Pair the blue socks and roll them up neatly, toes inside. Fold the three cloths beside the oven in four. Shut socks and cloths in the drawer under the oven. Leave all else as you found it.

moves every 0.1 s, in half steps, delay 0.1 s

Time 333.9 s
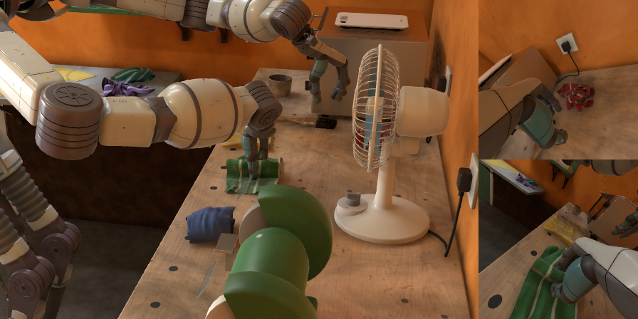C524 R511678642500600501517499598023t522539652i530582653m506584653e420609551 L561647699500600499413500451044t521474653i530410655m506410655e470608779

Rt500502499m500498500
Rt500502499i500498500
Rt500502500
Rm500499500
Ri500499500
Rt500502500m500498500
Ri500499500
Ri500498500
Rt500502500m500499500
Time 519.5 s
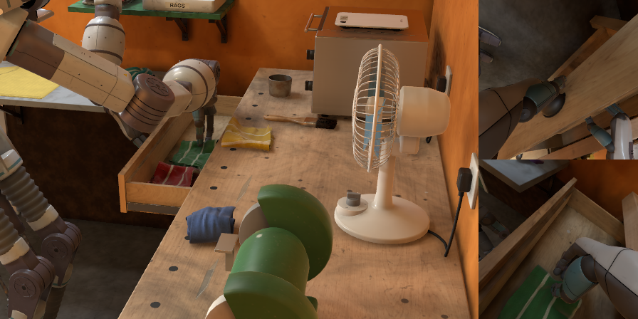C524 R470714774494595469518531593023t521536653i530579655m506580654e441640658 L435701772588486454493402516000t583382598i533399630m507395638e387587856

R500494504510500499500t500498500i500502500m500502500
R500494504510500499500t500496500i500504500m500504500
R500490502508500499500 Lm500502499
R500480500
R500470498
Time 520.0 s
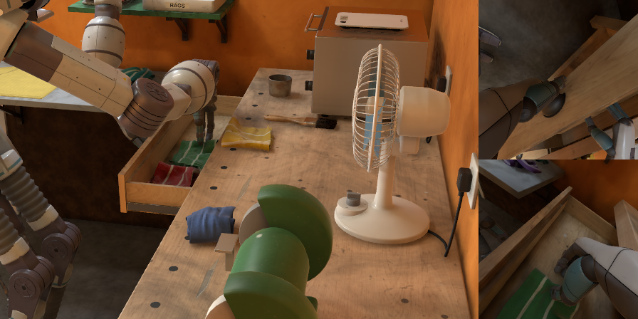C524 R471711776495597476518525595031t521532653i530584655m506584654e441641655 L435702772588486454493402516000t583382598i533399630m507395638e387587856

R499462494e515480489
R499454490
R499444486
R497448486502500500500 Li499508498
R499468490 Lm500501499
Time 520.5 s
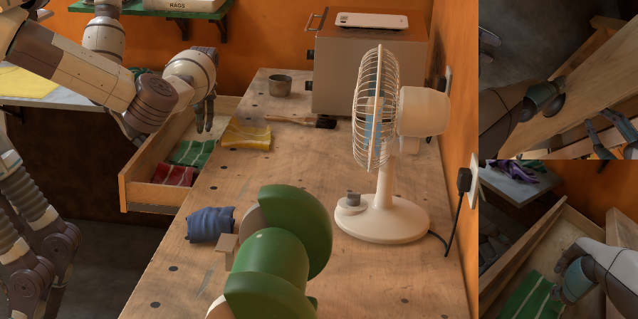C524 R470698773495597477518524595032t521532653i530584655m506584654e445637650 L435702772588486454493402517000t583382598i533399630m507395638e387587856

hold
hold
hold
R497468486502500500500
R497436470506500497500
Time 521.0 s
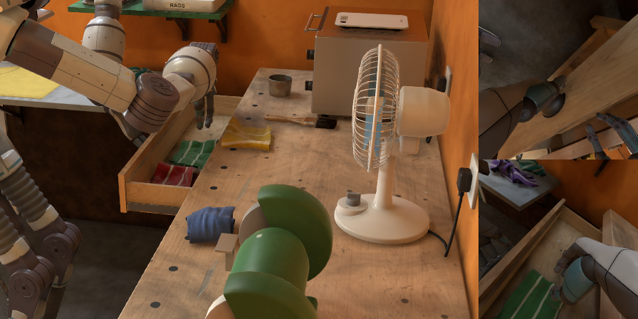C524 R470693771496597478518522596032t521532653i530584655m506584654e445636648 L435702772588486454493402517000t583382598i533399630m507395637e387587856

R498422458508502497500e527458438
R498424450508502499500e534442429
R499428446508500499500e524454428
R501434444508500499500e504490431 Li500508499
R505436437508502499500e496502432
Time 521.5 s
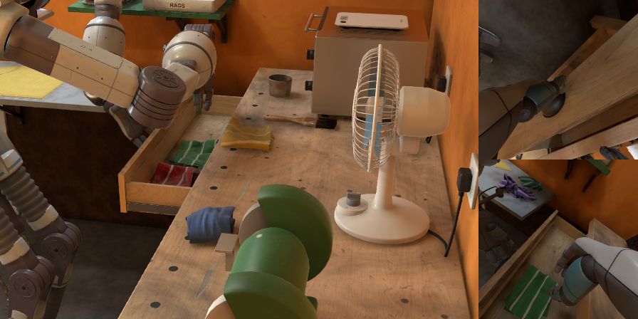C524 R470675759498599485519515597032t521532653i530584655m506584654e451627630 L435702772588486454493402517000t583382598i533399630m507395637e387587856

R508440433508502499500
R514446429508500499500
R516452424508500499500
R517462420508500501500
R521470418508502499500
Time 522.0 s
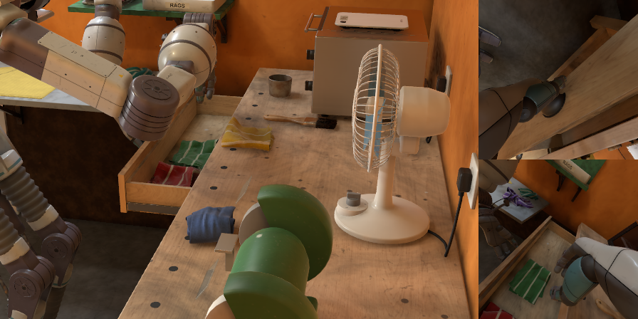C524 R474661740499600494520506598032t521532653i530584655m506584654e448626608 L435701772588486454493402517000t583382598i533399630m507395637e387587856

R525480418508502499500 Lm499501500
R527484417508500499500e475492422
R531486419506500499500
R535488419506500499500
R537490421508500499500
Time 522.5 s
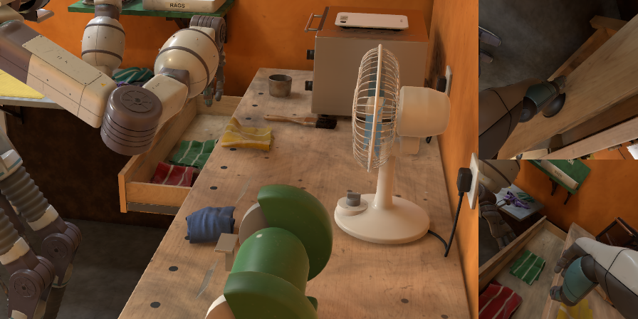C524 R482657718500600501521499598032t521532653i530584655m506584654e441625587 L435702772588486454493402516000t583382598i533399630m507395638e387587856

R540494422508502499500
R544498426508502499500
R546504430506500499500
R547510436 Lm500501499
R546516446
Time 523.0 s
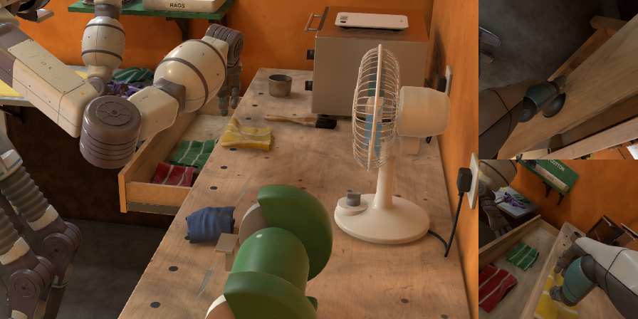C524 R494657698501600508521492597032t521532653i530584655m506584654e433625574 L435701772588486454493402516000t583382598i533399630m507395638e387587856

R542520454e491496485
R537526461e491498487
R529530467
R522534476 Li500508498
R515532487
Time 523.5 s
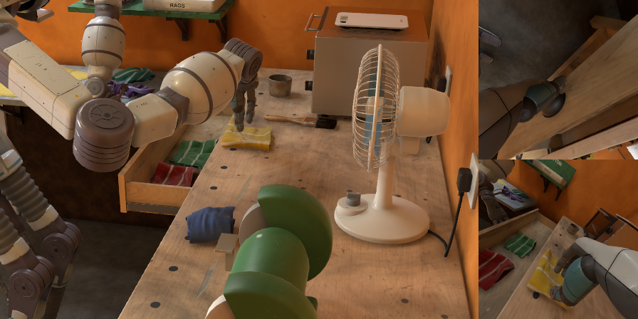C524 R504665688501600507521493597032t521532653i530584655m506584654e431626572 L435702772588486454493402516000t583382598i533399630m507395637e387587856

R509532493
R504526496
R502522496
R500512498 Lm500501500
hold
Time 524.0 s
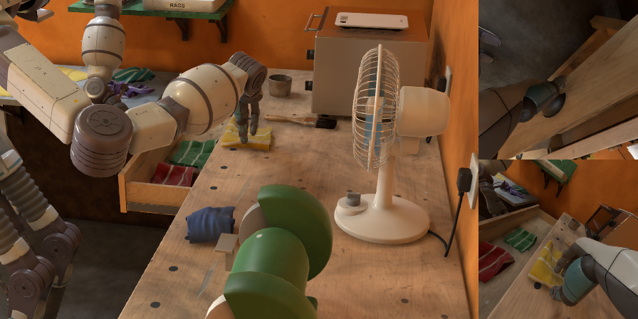C524 R505671687501600507521493597032t521532653i530584655m506584654e429629572 L435702772588486454493402517000t583382598i533399630m507395637e387587856

hold
R498504500
R500510500 Li499507498
R500514500
R498516500
R498518498
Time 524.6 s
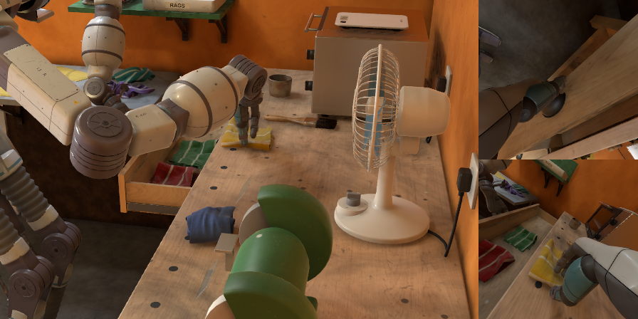C524 R505674687501600507521493597032t521532653i530584655m506584654e429630573 L435702772588486454493402517000t583382598i533399630m507395638e387587856

R500518498
R500516500
R498514500t500502500i500498500m500498500
Rt501504500m500499500 Li500508499
R500504500502500500500t501507499i500496499m500498499
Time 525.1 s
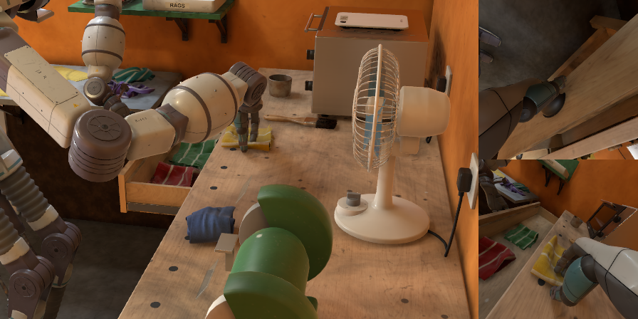C524 R505677687501600507521493597030t521532653i530583655m506583654e428632573 L435701772587486454493402516000t583382598i533399630m507395638e387587856

R500504502t501512497i500494498m500497499
R500502502t501510498
R500500502502502498500t501510498i500494499m500497500
R500498502m500498499 Lm499501499
R498498502502500500500t500505498i500496499m500497499
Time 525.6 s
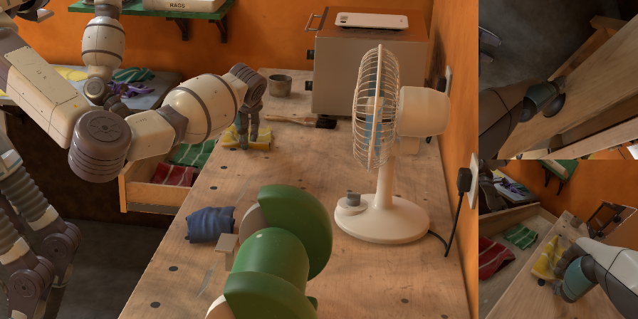C524 R506678688502600508522492597011t522546651i530575653m506580653e428633573 L435702772588486454493402517000t583382598i533399630m507395638e387587856

Rt500504499i500496499m500497499 Li499508498
R500500502502500500500
Rm500498500
R500500500502500498500t500502500
R500498502504500498500i500498500m500498501
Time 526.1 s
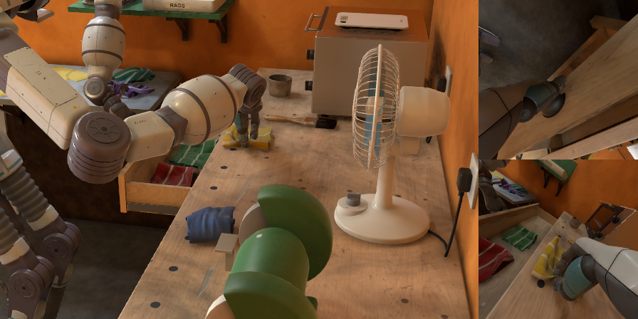C524 R506678689502600510522490597003t523550650i530571652m506576652e427633573 L435702772588486454493402516000t583382598i533399630m506395637e387587856

Rt500502500
R498500500502500500500t500503500i500497500m500498500 Lm500501499
R498500500i500497499m500498499
Rt500504499i500496499m500498499
Rm500498500
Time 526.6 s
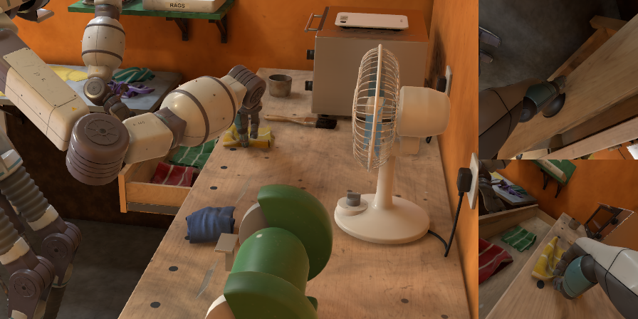C524 R506678689503599512522488597000t522551650i530571653m506573653e427634573 L435702772588486454493402516000t583382598i533399630m507395637e387587856

Rt500504499
Rt500505499i499495499m500498500 Li500508499m500501500
hold
Rt500506498
Ri500494499m500498500
R500498500i500494498
R500492502t501507498
R500482504i500494498m500498499e508488497 Lm500501499
R500476504e510484497
R500472504i500493498
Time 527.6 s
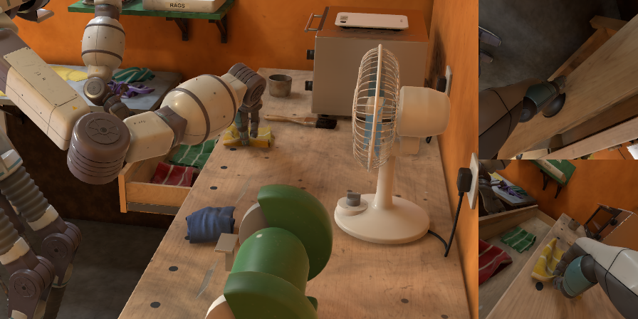C524 R506675690503599511522488597000t522552651i530570654m506571653e428632573 L435702772588486454493402516000t583382598i533399630m507395637e387587856

R501468508m500498500
R501466512 Li500508498
R501466514498500500500t500508498
R501466516494502503500i500493497m500498499
R502464520494502503500i500492497
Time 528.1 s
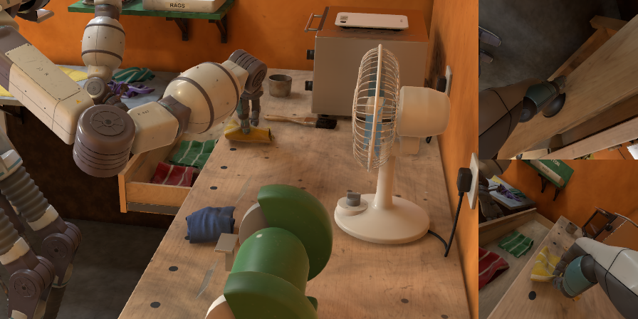C524 R507667692502599510522489597000t522552652i530570654m506570653e432628575 L435702772588486454493402517000t583382598i533399630m507395637e387587856

R502462524494502501500t501508497m500497499 Lm500501500
R504460526494502501500
R504462526494502501500
R502462528496502500500
R500464528496502502500e526470522
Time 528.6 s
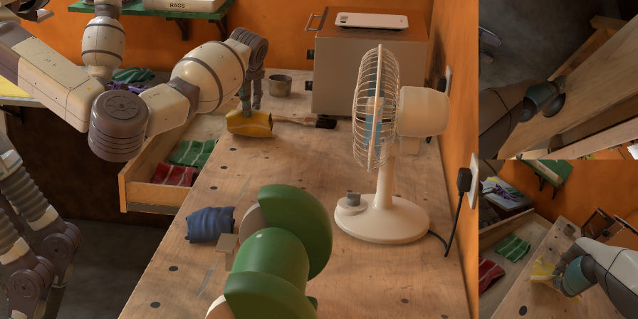C524 R508657699501600505524495597000t522552652i530570654m506568653e439622581 L435702772588486454493402517000t583382598i533399630m507395637e387587856

R501462530494502503500 Li499507498
R503464530494504501500
R499468532494502501500
R499468530494502501500 Lm499501499
R499470530496502500500
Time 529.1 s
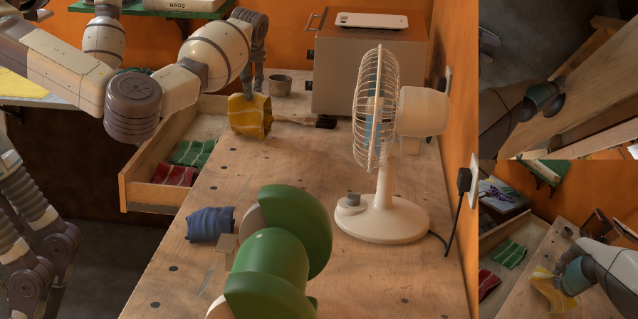C524 R508647707500600500526500596000t522552652i530570654m506568653e446614589 L435702772588486454493402517000t583382598i533399630m507395638e387587856

R498474528496502500500
R496474528496502500500
R494476527496502500500
R492480525496502502500 Li500508499m500501500
R492482525
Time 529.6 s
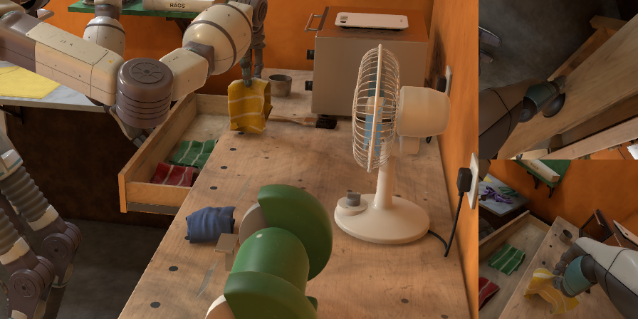C524 R507641715499600496528505596000t522552652i530570654m506568653e451609596 L435702772588486454493402516000t583382598i533399629m506395637e387587856

R494484521498500500500
R493488517496500500500
R497492508
R498496502
hold
